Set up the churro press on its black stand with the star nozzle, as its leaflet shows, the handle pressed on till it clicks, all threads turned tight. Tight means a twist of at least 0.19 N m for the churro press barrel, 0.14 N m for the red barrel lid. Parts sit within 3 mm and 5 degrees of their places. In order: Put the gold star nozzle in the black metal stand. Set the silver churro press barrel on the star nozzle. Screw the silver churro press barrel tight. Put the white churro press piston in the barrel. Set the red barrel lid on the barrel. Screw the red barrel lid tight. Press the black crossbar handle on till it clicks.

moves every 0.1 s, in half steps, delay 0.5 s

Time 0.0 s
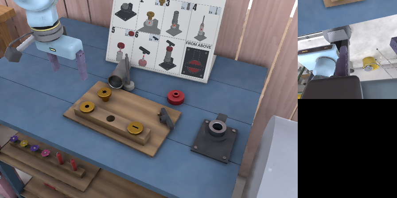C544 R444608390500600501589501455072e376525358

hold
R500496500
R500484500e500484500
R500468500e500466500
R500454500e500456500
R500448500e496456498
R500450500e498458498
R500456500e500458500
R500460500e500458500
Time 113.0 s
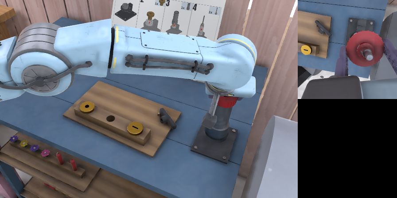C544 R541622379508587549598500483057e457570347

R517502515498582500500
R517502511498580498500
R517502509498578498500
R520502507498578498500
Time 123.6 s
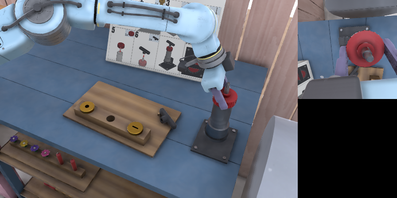C544 R551623383546587483465500406057e447572385

R483498509500438500500e469424516
R479500509500434500500
R480502505500430500500
R478500498500428500500
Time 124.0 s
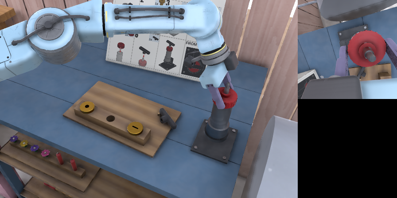C544 R553623384544587478455500411069e449576384

R478500496500426502500
R478498494500424502500
R481500489500424500500
R481498485500420500500
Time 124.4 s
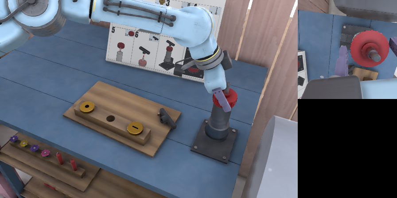C544 R550623386550587497494500400070e445564384

R483500481500416502500
R488500479502422502500
R491502481502440502500
R497502484500456502500
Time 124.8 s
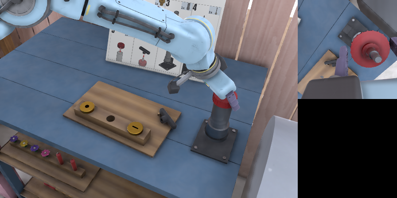C544 R545623385542587526553500415070e447552364

R499502488500462502500
R501502488500464500500
R501502488500466500500
R503500490500472502460
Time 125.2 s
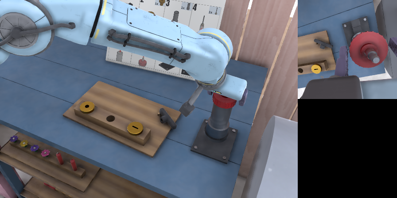C544 R542623382523587544589499454070e452556353

R504502494500486502460
R506502498500504500460
R506502502500520498460
R506502506500532498490
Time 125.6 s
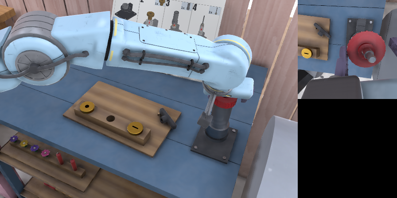C544 R541623379507587549599499487070e457570347

R507502509500538498490
R508502507500536498490e480448521
R508502507498536498500e480456527
R508502507498540498500e480458529
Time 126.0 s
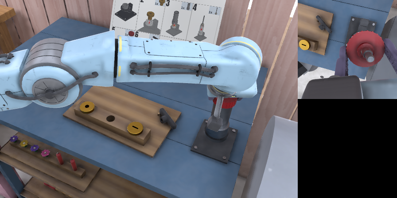C544 R541622379503587550600501493057e458573347

R511502511498558498500
R515502515498576498500
R517502513498582498500
R519502511498580498500
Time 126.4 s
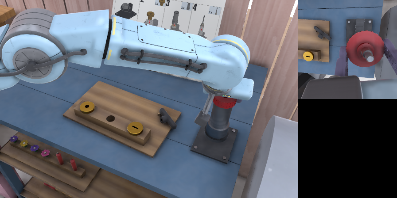C544 R542623380514586548596501471056e455563349

R520502507498578498500
R520502505498576498500
R520502503498576498500
R520500501498574498500
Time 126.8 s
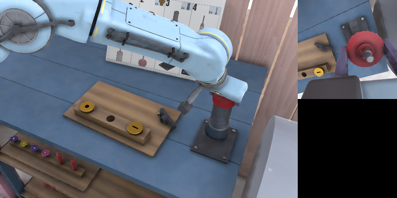C544 R544623382532587538575501434056e450554358

R518500499496566498500
R516500499496552498500
R512500499498540498500
R512500499498536500500
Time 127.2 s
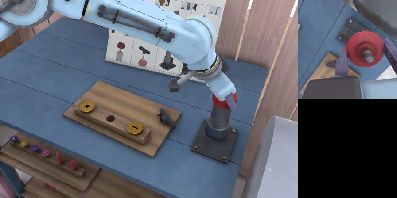C544 R547623384548587514526501403056e445555375

R512498499498536500500
R512498499498536498500
R508498503498518498513
R501498508498488498500
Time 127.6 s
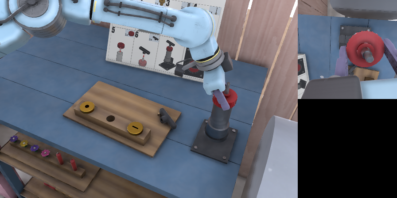C544 R551623384548587489477501403056e445568385

R495502510498462500500
R487500511500446500500
R483500511500438502500e471428510
R479500509500434502500
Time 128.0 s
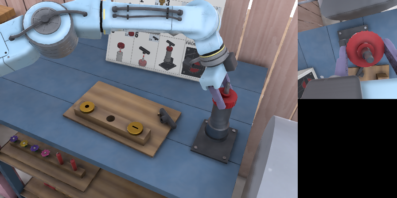C544 R553623383543587476451500413057e450579382

R480502503500430500500
R478500496500428500500
R476498496500424500500
R478500494500422500500
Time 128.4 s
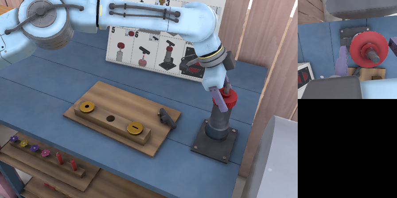C544 R552623385548587486472500404070e447571385

R481500489500424502500
R481500485500420502500
R483500481500416502500
R488500477502424502500
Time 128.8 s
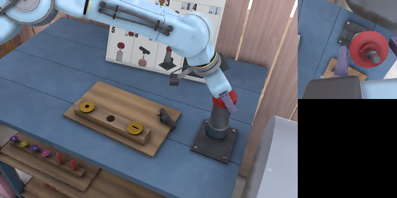C544 R547623386548587515530500405070e445554373

R493502481502442502500
R497502486500458502500
R501500488500464502500
R501502488500464500500
